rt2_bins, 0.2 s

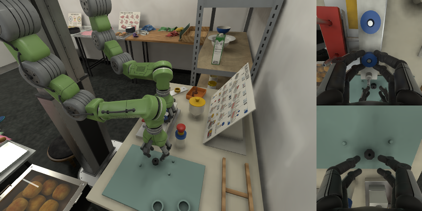R 509 -168 58, 0 0 -100, -100 -3 0, 40, tips 18 -28 147, 18 28 147, -18 27 146, -18 -27 146. L 480 14 94, 0 0 -100, 100 0 0, 18, tips 19 17 145, 18 -17 145, -18 -16 145, -18 16 145. Camera 682 -530 633, -31 72 -62, 93 35 -5

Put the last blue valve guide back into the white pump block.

0 128 128 128 128 128 128 175 128 128 128 128 128 128 128 128 128 128 128 128 128 128 128 128 128 128 164 128 138 129 128 118 129 128 118 129 128 138 129
